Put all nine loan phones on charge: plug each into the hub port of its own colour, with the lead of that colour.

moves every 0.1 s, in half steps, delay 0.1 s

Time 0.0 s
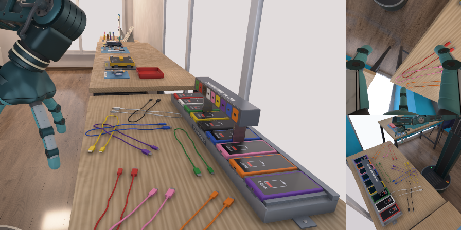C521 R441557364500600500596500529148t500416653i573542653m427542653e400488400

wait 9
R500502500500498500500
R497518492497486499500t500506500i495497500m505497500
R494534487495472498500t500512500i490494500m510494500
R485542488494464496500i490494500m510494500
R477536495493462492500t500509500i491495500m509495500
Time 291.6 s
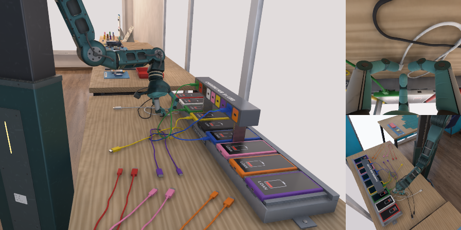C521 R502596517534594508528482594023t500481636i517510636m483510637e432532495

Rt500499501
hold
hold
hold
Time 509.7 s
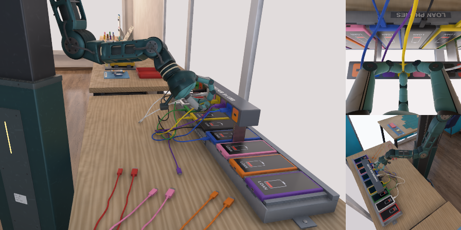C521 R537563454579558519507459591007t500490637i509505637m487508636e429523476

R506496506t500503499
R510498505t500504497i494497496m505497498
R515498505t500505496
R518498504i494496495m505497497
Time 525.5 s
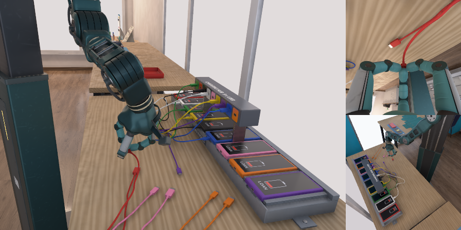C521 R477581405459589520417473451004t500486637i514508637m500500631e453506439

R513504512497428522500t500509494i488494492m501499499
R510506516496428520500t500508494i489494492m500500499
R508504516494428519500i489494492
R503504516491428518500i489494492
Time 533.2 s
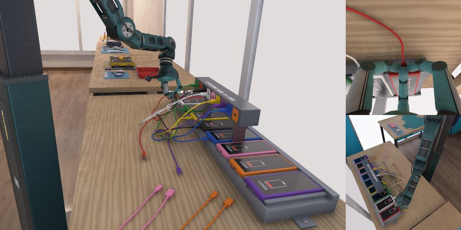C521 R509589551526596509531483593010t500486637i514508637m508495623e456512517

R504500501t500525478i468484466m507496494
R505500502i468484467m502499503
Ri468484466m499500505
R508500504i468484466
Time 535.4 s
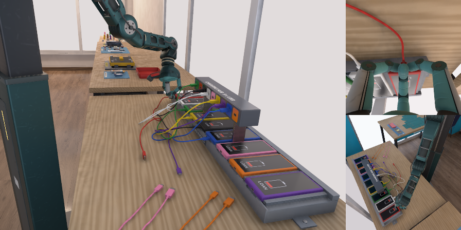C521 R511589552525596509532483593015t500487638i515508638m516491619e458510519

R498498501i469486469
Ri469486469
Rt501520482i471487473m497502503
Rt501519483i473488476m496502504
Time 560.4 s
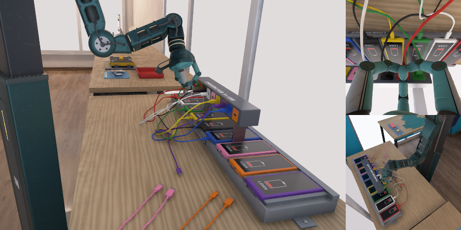C521 R527561496543590511522478595010t500486636i514508637m509495626e444522490

R509516501497502510500t500517487i477485478m506497494
R511518502497504510500t500517488i478487481m504498497
R511512502498502505500t500513492i482490487m497502505
R511504502i481489486
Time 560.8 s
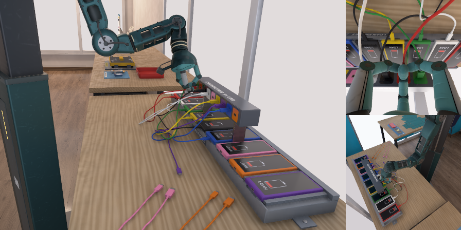C521 R528564496539592509524481595014t500486636i514508636m513492621e448521491

Rt500516489i478488482m499501502
R509500501t500518487i476486479m504498495
Rt500520484i473485475m507496491
R510500503t500522482i471483471m508495490
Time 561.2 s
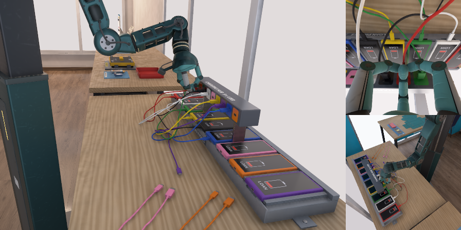C521 R529564496538592508524481595013t500487636i514508637m512493623e449521491

R510500503t500523480i469482467m507496493
R510500503t500523480m503498498
R510498503m501500502
R511498502
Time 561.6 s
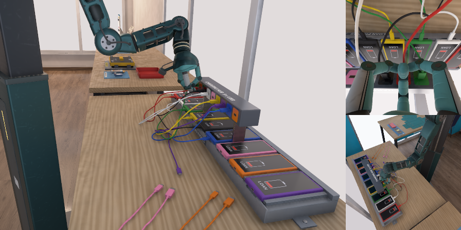C521 R529564496538592509524481595018t500488636i514508637m519489616e449521491

hold
R511500502
Rm500500499
hold
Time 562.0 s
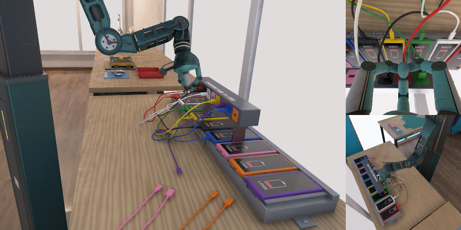C521 R529564496538592509523482595017t500488635i515508637m519489617e450521491

hold
R504498501
R500498500
R500500500
R500500500
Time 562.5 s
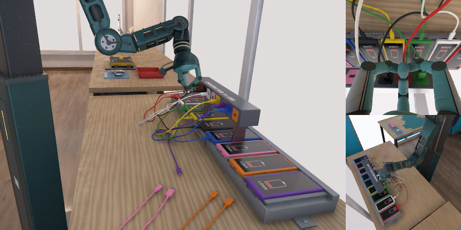C521 R529564496538592509523481595017t500488635i515508637m519489617e449521491

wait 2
R503500501
hold
R503500501500502500500
R502498499503506501500
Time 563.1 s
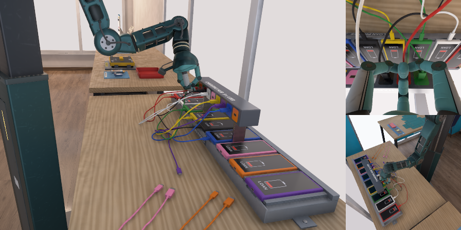C521 R529564496538592509524481595017t500488635i515508637m519489617e449521491

R504498499504510501500
hold
hold
R507498502
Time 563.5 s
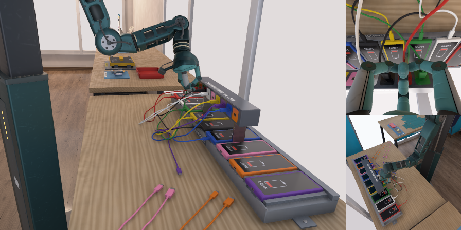C521 R529564495538592509528480594017t500488635i515508637m519489617e449521491

hold
R510498503
hold
R510498503
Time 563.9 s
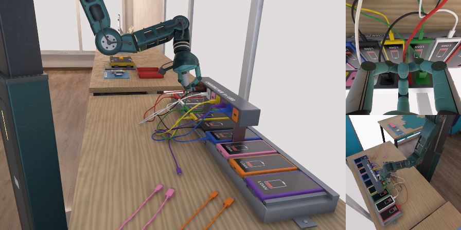C521 R529564496538592509528480594017t500488635i515508637m519489617e450521491

R510498503
R511498502
R511498502
hold
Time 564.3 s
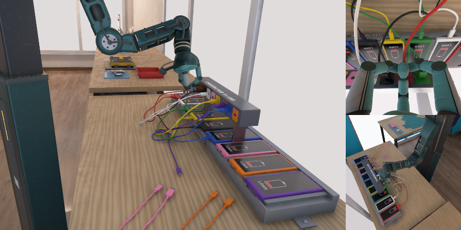C521 R529564496538592509528480594017t500488635i515508637m519489617e450521491

hold
R507500502504502501500
R505500502508504504500
R504500501508504506500
R503500501508504506500
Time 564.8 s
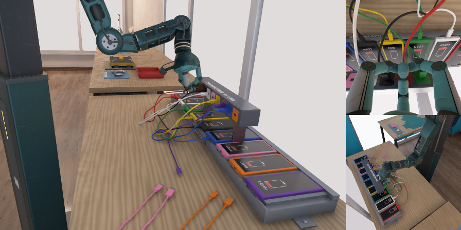C521 R529564496535593512529477593017t500488635i515508637m519489617e451520491

R502498499
R500498500
hold
hold
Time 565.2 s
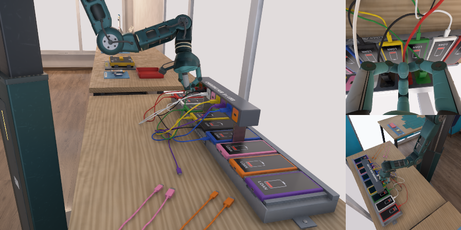C521 R529564496534593514530475592017t500488635i515508637m519489617e451520490

R504500501
R507500502
hold
R507498502
R507498502
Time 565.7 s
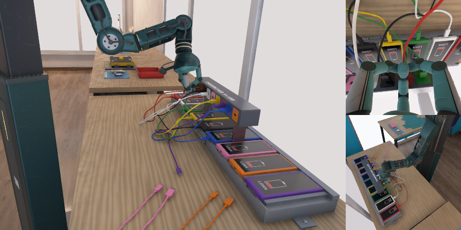C521 R529564496534593514530476592017t500488635i515508637m519489617e452520490

R510498503
R510498503
R511498502
R511498502
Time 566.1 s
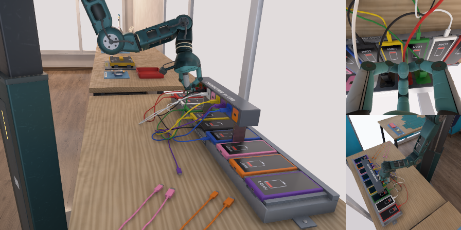C521 R529564496534593513530476592017t500488635i515508637m519489617e452520490

R512498504
hold
hold
hold
R506500500
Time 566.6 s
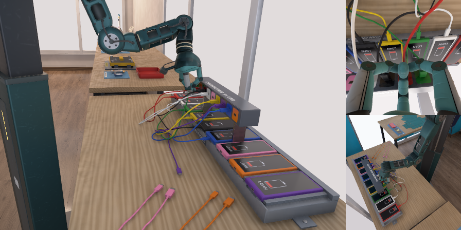C521 R529564496534593514530476592017t500488635i515508637m519489617e452520490

R501500497
R499500498
hold
hold
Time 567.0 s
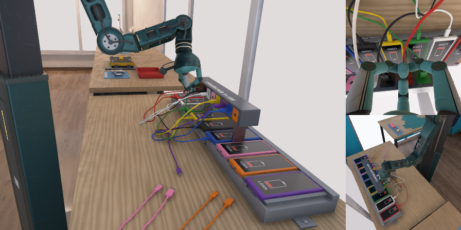C521 R529564495534593514530475592017t500488635i515508637m519489617e451520490

hold
R504500501
R506500500
R507500502
R509500501
hold
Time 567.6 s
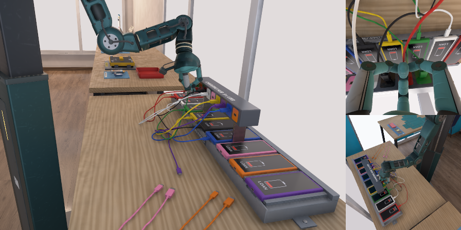C521 R529564496534593514530476592017t500488635i515508637m519489617e452520490

R509498501
R511498502
hold
hold
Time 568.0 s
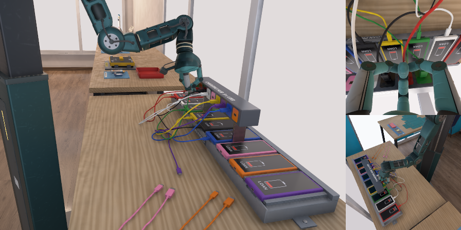C521 R530564496534593514530476592017t500488635i515508637m519489617e453520490

hold
R514498504501500497500
R518496504
R518496504501502496500
hold
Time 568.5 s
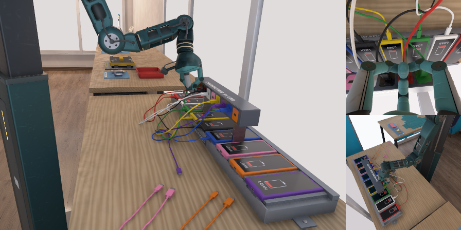C521 R530564496534593514530475592017t500488635i515508637m519489617e453520490

R516496503
R516496503501500497500
hold
hold
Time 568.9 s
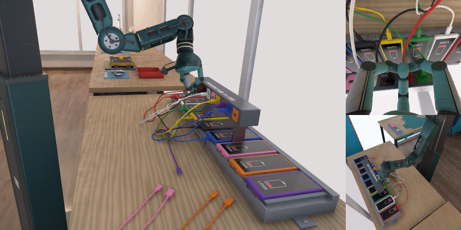C521 R530564496535593514530475592017t500488635i515508637m519489617e453520490

R517494505501500496500
R518492504502500493500
R518492504503500490500
R520490504502502489500
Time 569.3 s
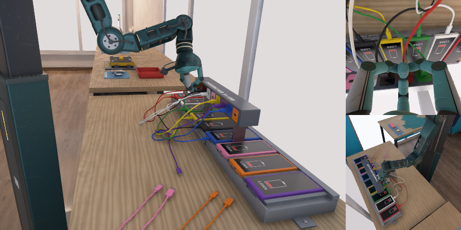C521 R531564496538591515529473592018t500488635i515508637m519489617e452520490

R521488505
R521488505501500491500
hold
hold
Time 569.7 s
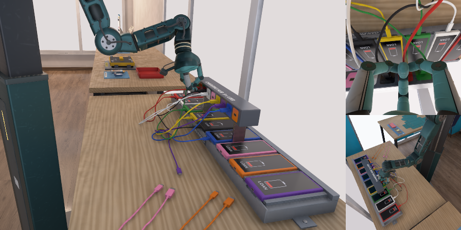C521 R531563496541590515529472591018t500488636i515508637m519489617e450521490

hold
R521490505498500494500
R523490507
R525490506497500492500
R528490507
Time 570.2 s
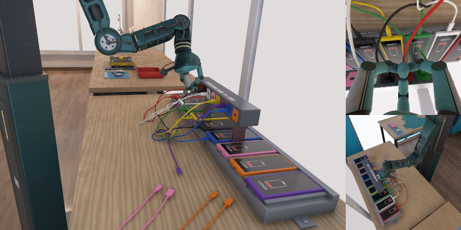C521 R531563496541590514529472592018t500488636i515508637m519489617e450521490

R528490507497502492500
R530490508
hold
hold
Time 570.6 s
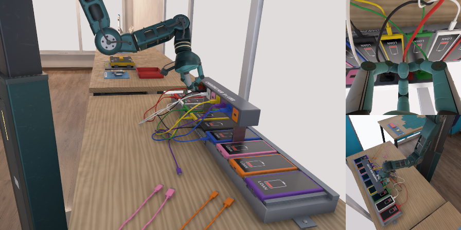C521 R532563496542590513528474592018t500488636i515508637m519489617e450521490

R528490507502500495500
R528490507507498495500
R530490507509496495500
R528490507509496497500
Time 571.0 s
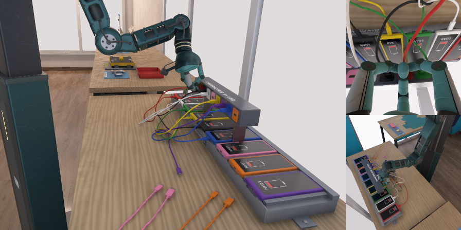C521 R532562496542589516527471592018t500488636i515508637m519489617e450521490

hold
hold
R521494505502500493500t500518485i473485476
R514494504503500490500t500507496i489494494
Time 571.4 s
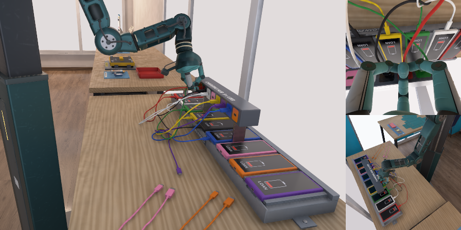C521 R532562496541589518526469592018t500488636i515508638m519489617e450521489

R510494503502500489500t500499500i499500500
R507494502500500489500i501500500m499501501
R504496501500500487500t500498499i501501499m498501501
R502496499498500488500t500498499i501501499m497502501
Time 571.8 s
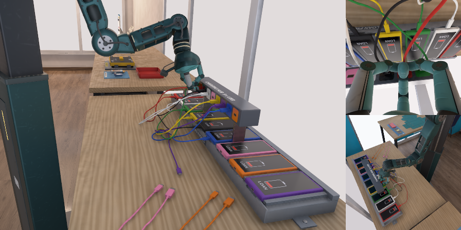C521 R532562496547587518524468592020t500486637i516509639m519489617e446522489

R499496498t500495499i503502499m487508509
Ri503501498m477513514
R502498499i502501498m475514516
Rt500496500i501501498m480511511
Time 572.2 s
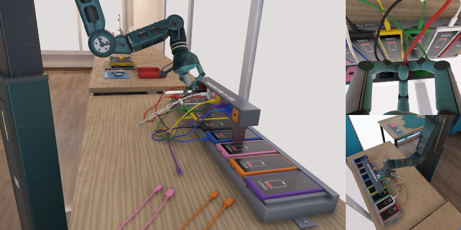C521 R532561496550585517523468592013t500483635i518510637m506497625e444522489

R504498499501500497500t500495501i502501499m479512512
R499488498500500494500t500495501i502501500m475515512
R489480498500500494500t500499501i500500501m475514510
R466468495501500496500t500502500i498499501m481511505
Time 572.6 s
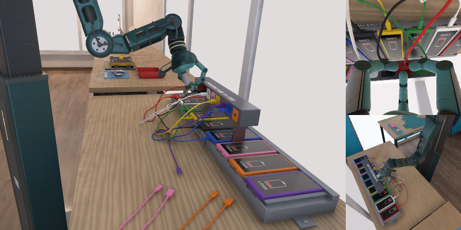C521 R531559495553583517522467592025t500478636i520511636m485509636e441523488

R450456490499494498500m494503501
R437450490498480501500i498499500m505497499
R440452493499462503500m510494498
R472466504496446506500
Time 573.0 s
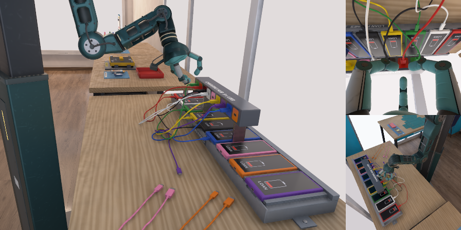C521 R520550494552583522513467594029t500480636i518510637m476514638e433525486

R507480514493436509500
R529488522491432510500m502499499
R531490523490432508500
R529488522487432506500
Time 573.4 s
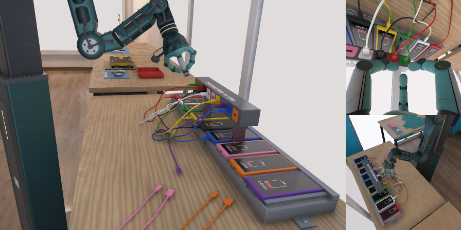C521 R521546498533587537472471592024t500480636i518510637m483510637e441523486

R527488522487434505500
R527488522488434502500
R529488524487432500500
R527490522487436500500
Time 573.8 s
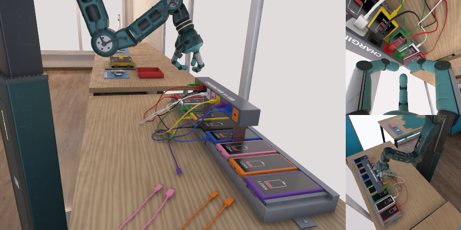C521 R526543502511591540432477570023t500480636i518510637m483510637e452520487

R524492521489444498500
R518494515492458496500
R510494511495472498500
R504496505497486499500
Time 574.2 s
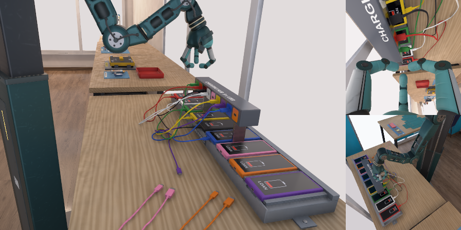C521 R530542506498594535411483543023t500480636i518510637m483510637e459517488

hold
hold
R500500500500500500500
R500500500 B500500495
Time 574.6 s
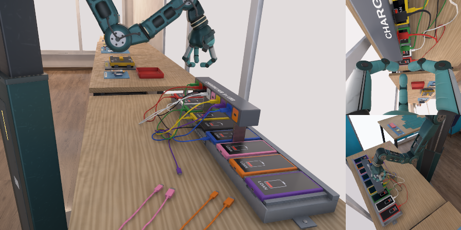C521 R531542507497594534410483539023t500480636i518510637m483510637e459517488

B500500487
B500500477
R501500497 B500500467
B500500458
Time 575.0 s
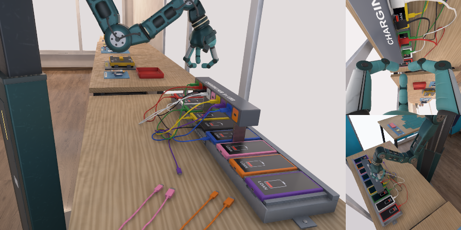C521 R532542500499594534412483544023t500480636i518510637m483510637e460517485

B500500449
R499500498 B500500442
B500500435
B500500429
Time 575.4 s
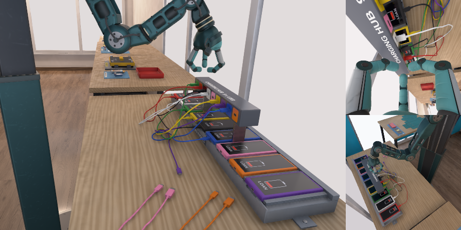C521 R536542479505594534420483558023t500480636i518510637m483510637e462517476

B500500425
R499500498 B500500421
B500500417
B500500415
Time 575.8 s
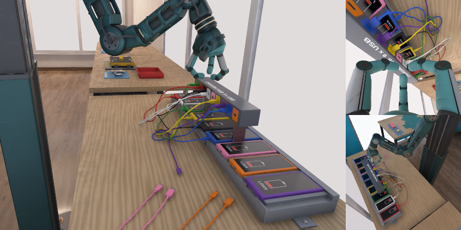C521 R534542450512594532435483574023t500480636i518510637m483510637e462517464

R500498500 B500500414
B501500415
B501500417
B500500420
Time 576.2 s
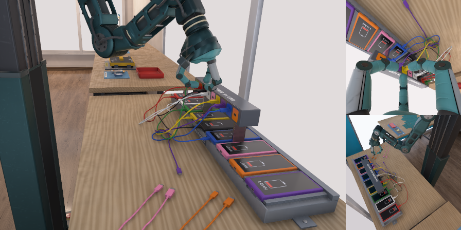C521 R525542420519594528456483588023t500480636i518510637m483510637e459517451

B500500423
B500500428
B500500434
B500500441
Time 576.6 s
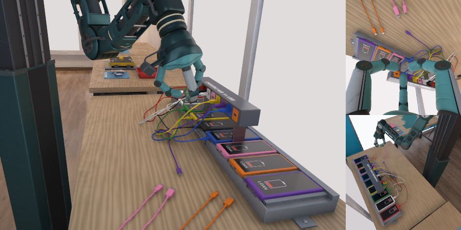C521 R512542396525594523475483595023t500480636i518510637m483510637e454517441

R501500502 B500500449
B500500458
B500500466
R501500502 B500500475
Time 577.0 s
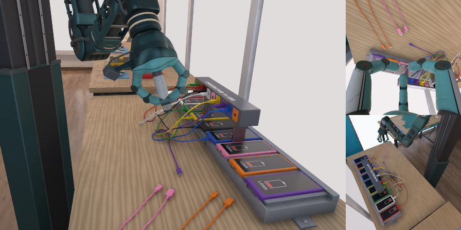C521 R501542384528594520488483598023t500480636i518510637m483510637e449517436

B500500485
R503500501 B500500494
R503500501
hold
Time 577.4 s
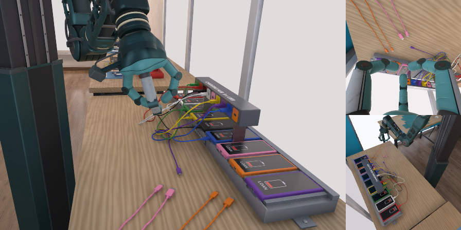C521 R499542381528594519491483598023t500480636i518510637m483510637e448517435

hold
hold
hold
R500504500
R500516500e500516500
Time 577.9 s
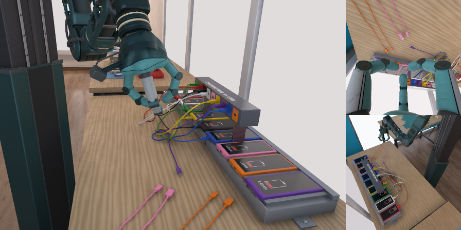C521 R499542381528594519491483598023t500480636i518510637m483510637e448517435

R500530500e500532500
R500544500e500544500
R500552500e499546503
R500554500e497546503
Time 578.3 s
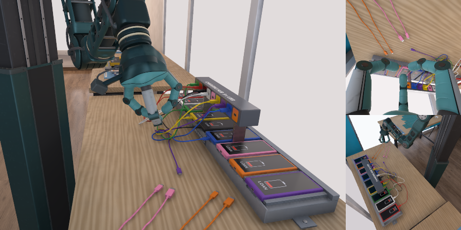C521 R499551381528594519490483598023t500480636i518510637m483510637e448525435

R500546500e499544503
R500544500e500544500
R501542502e500544500
R500542500e500544500
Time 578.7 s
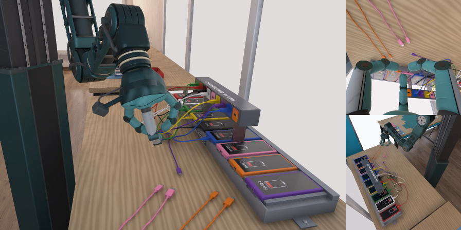C521 R499560381528594519491483598023t500480636i518510637m483510637e448535436

R500542500e500544500
R500544500e500544500
R500542500e500544500
R500532500e502540495
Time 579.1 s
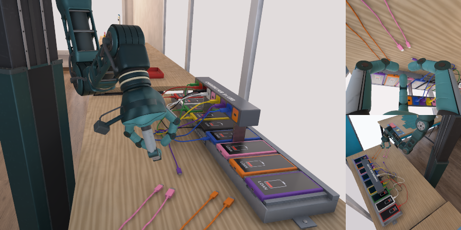C521 R499570381528594519491483598023t500480636i518510637m483510637e448544435

R500516500e502526495
hold
hold
hold
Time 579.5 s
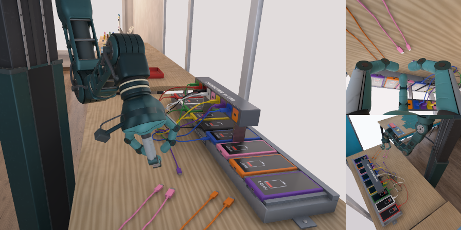C521 R499571381528594519491483598023t500480636i518510637m483510637e449547435

hold
R498518507500484500500
R499536515502466499500
R498556524502448499500
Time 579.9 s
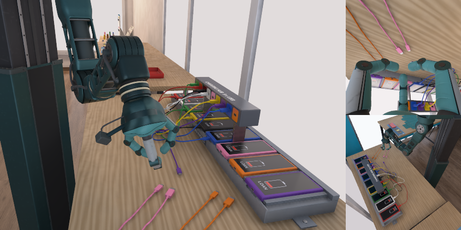C521 R499575383526594523479483596023t500480636i518510637m483510637e447547436

R498566526501444497500
R498562520501460497500
R499548509501480497500
R501526502
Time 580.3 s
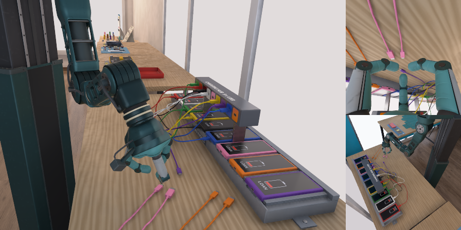C521 R499587387519593530452482586023t500480636i518510637m483510637e445549438

hold
R500500500
hold
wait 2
R504514505497498497500
